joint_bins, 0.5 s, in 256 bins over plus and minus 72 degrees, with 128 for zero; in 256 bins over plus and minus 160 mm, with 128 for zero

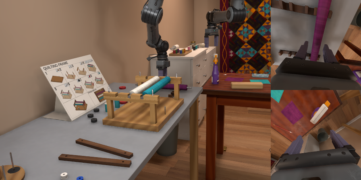R joints -1 0 28 95 4 -94 -31, 380 -430 1037, 0 0 -100, 0 100 0, 94. L joints 18 13 -55 63 -42 -56 -62, 348 77 877, -1 0 -100, 48 -88 -1, 52. Torso joints 748. Base. Camera -933 1165 1262, 80 -54 -26, -57 -82 -6

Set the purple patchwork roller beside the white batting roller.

128 128 128 128 128 128 128 255 129 126 127 124 131 129 128 141 128 128 128 128
